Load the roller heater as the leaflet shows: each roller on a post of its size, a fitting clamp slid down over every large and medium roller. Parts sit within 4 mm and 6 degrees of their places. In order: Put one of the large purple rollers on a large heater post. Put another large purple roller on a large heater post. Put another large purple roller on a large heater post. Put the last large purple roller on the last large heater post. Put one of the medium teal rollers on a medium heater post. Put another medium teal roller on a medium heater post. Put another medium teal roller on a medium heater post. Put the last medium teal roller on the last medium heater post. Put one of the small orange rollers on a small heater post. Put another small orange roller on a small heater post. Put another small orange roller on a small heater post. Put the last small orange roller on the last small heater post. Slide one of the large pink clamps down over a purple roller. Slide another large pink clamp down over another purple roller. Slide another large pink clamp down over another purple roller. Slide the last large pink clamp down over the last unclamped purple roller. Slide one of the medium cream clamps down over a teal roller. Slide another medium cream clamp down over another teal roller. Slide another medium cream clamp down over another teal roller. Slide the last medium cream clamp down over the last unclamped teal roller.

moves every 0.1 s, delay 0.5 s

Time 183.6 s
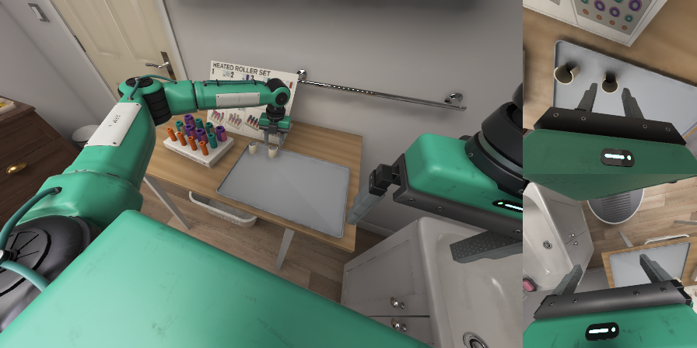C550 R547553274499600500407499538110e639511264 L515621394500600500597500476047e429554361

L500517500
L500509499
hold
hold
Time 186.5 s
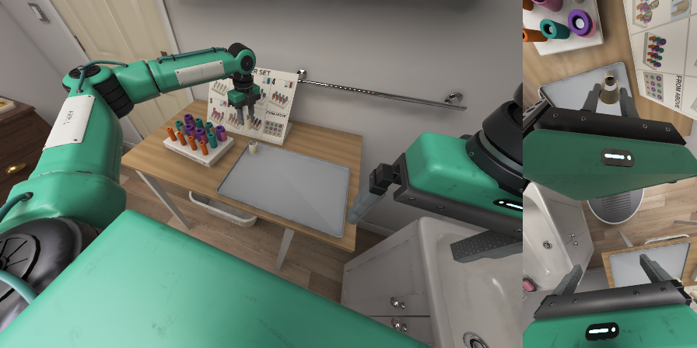C550 R547553274499600500407499538110e639511264 L483600407500600500566500575036e407546353

L463496513500461500500e488499493
L463497513500460500500e489502494
L463497513500460500500e491502495
L463498513500461500500e492500495
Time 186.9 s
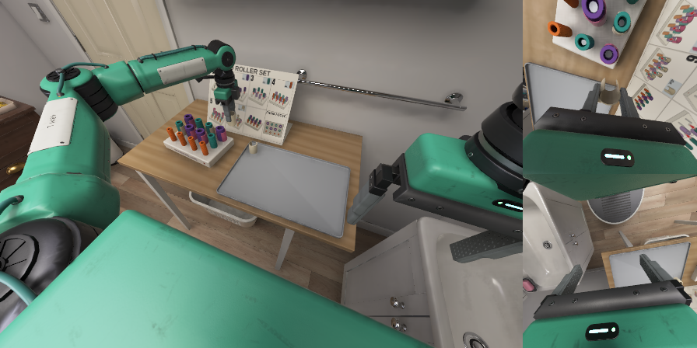C550 R547553274499600500407499538110e639511264 L469600412500600500519500598036e400546350

L463499513500463500500e493500495
L464500513500468500500
L466504512500474501500
L474508509500483501500
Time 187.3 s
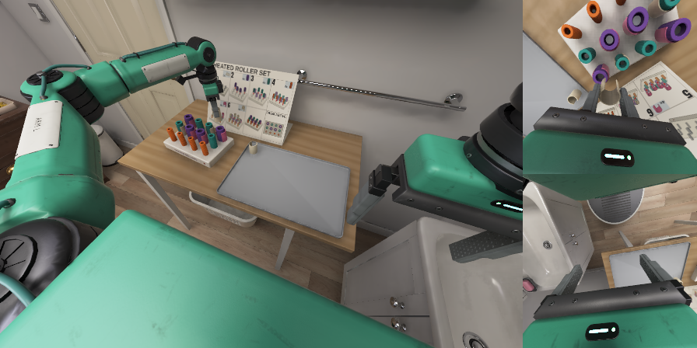C550 R548553274499600500407499538110e639512264 L453599418500600500461500592036e394546347

L483510506501490500500
L493506502501495500500
hold
L501498498
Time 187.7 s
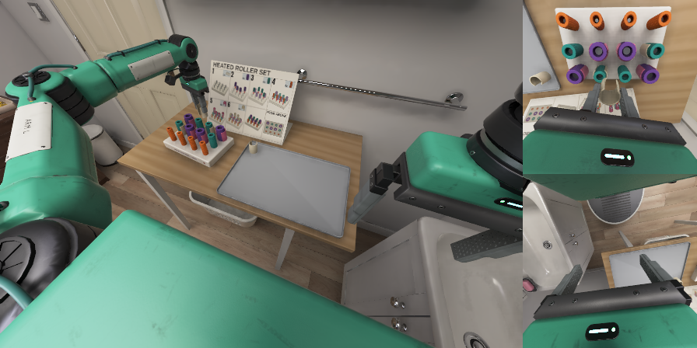C550 R548553274499600500407499538110e639511264 L437599424501600500420501560036e390545344

hold
hold
L500501499
L499504499
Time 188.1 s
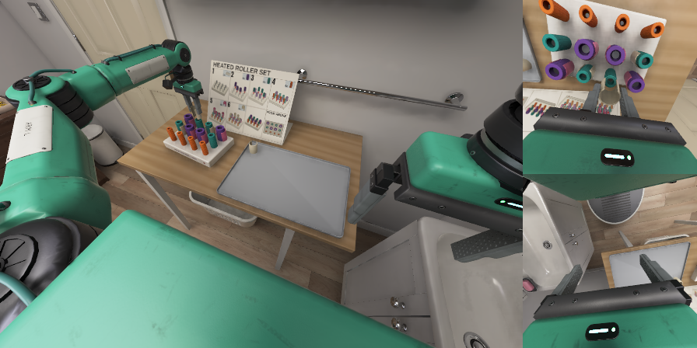C550 R548553274499600500407499538110e639511264 L431603427500600500413500549036e389547343

L499504499
L500504498
L501506498
L501510499
L500516499
